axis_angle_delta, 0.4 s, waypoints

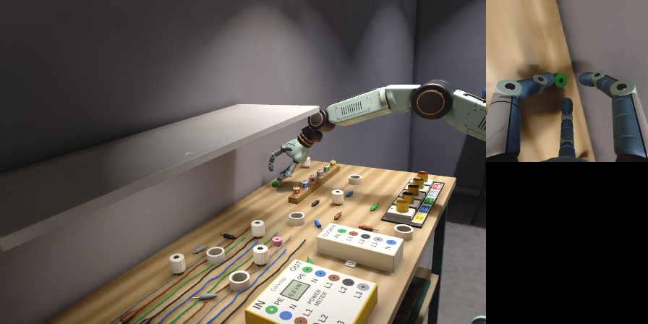R 794 48 54, 61 21 -76, 64 -70 32, 41, tips 0 -29 147, 24 14 146, -25 15 146. Base. Camera 114 1143 514, 58 -76 -30, -81 -58 -9

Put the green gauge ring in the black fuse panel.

position: 1.9 0.5 -2.6; rotation: 0.03 -0.30 -0.95 0.5; gripper: 4.1; thumb: 0.0 0.0 0.0; index: 0.0 0.0 0.0; middle: 0.0 0.0 0.0
base: 0.0 0.0 0.0
